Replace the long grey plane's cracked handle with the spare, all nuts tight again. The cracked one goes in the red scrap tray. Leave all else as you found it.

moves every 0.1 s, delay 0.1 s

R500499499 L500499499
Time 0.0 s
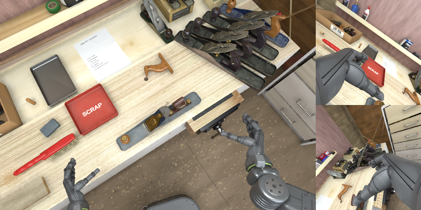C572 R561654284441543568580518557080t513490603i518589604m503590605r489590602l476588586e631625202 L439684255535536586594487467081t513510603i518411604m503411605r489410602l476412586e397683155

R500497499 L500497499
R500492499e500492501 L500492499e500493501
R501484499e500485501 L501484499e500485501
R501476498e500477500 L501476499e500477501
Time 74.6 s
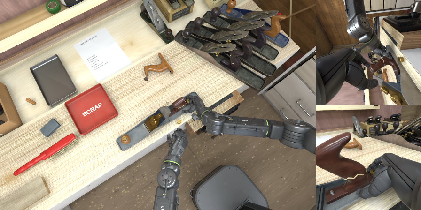C572 R535736328435575515521499598033t513505604i514566605m505537562r492534555l482532550e633696285 L517711288468555577418524448022t513485605i513437605m506463562r492466555l482467550e507664174

R522499486i499505500
R509499483i499506500
R497499487i499505500
R490500494i500503500
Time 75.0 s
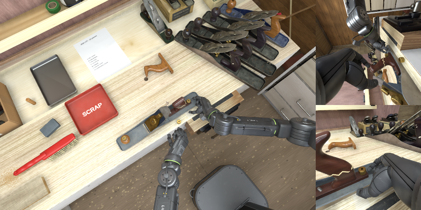C572 R542736326435575514521500598034t513506604i513569606m505537562r492534555l482532550e640699286 L518711289468556577418524448022t513485605i513437605m506463562r492466555l482467550e507664174

R490500500i500502500
R492499501
R492499501i502499500
R492499500i502497500
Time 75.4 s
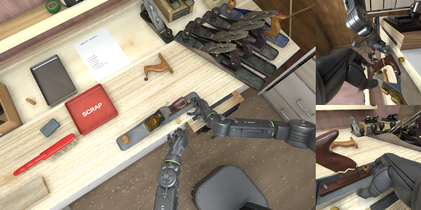C572 R539736325435575515522500598038t513505604i511576605m505537562r492534555l482532550e637698285 L518711288468555577418524448022t513485605i513437605m506463562r492466555l482467550e507664175

R492499499i503495500
R492499496i503493501
R492499495i503491501
R489498497i502489501
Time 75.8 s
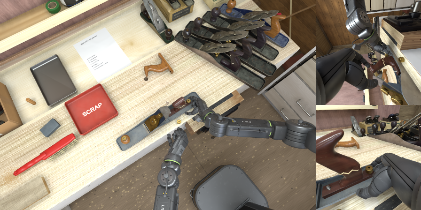C572 R537736325435575515522500598040t513505604i512580604m505537562r492534555l482532550e635697284 L518711289468556577418524448022t513485605i513437605m506463562r492466555l482467550e507664175

R487498501i501487501
R493498508i501486501
R504499514i500487501
R516500513e514500510
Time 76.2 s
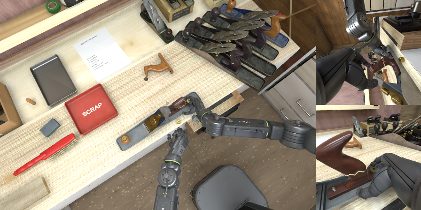C572 R533736326435575515522500598037t513505604i514573605m505537562r492534555l482532550e631696284 L518711288468555577418524448022t513485605i513437605m506463562r492466555l482467550e507664174

R525500508e524505510
R526500496i499503500e526508506
R522499487i498507500
R514499486i498507500
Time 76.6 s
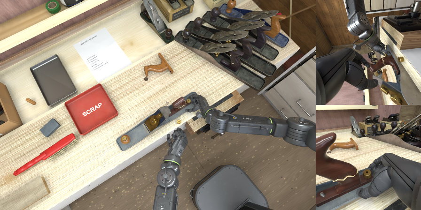C572 R539736329435575514521500598033t513506604i514566606m505537562r492534555l482532550e638697287 L518711288468556577418524448022t513485605i513437605m506463562r492466555l482467550e507664174

Ri499505500
hold
hold
hold
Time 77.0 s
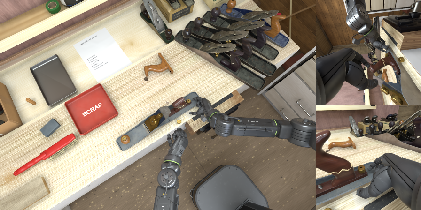C572 R542736325435575514521500598036t513506604i512573606m505537562r492534555l482532550e641699286 L518711288468555577418524448022t513485605i513437605m506463562r492466555l482467550e507664174

hold
R496498499
R490497498
R488497498
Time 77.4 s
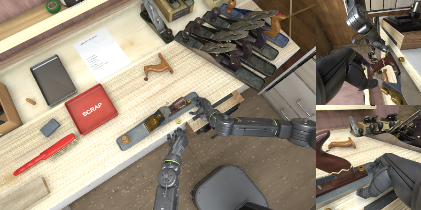C572 R542736325435575514521500598036t513506604i512573606m505537562r492534555l482532550e641699286 L518711288468555577418524448022t513485605i513437605m506463562r492466555l482467550e507664174

R490498499
R492499499i501499500
R493499499
R494499498i503496500
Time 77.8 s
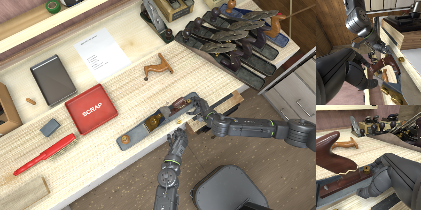C572 R539736325435575515522500598038t513506604i511576605m505537562r492534555l482532550e637698285 L518711288468556577418524448022t513485605i513437605m506463562r492466555l482467550e507664175

R494499498i503494500
R492499497i502492501
R490498498i502490501
R487498501i502489501
